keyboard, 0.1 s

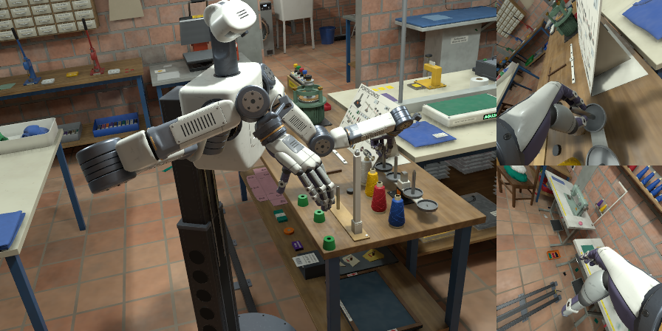R 71 500 861, 0 100 0, 82 0 -57, 96, tips 15 -12 123, 21 106 124, 4 106 125, -13 107 122, -28 104 102. L 481 859 1751, 1 100 0, 44 0 -90, 9, tips 16 -34 124, 24 -58 126, 6 -58 125, -10 -41 66, -21 -39 59. Base. Camera 976, -4 44 90, 100 10 0

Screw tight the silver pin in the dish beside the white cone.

L> e1 x2 thumb 0 2 0 index 0 -2 0 middle 0 1 0
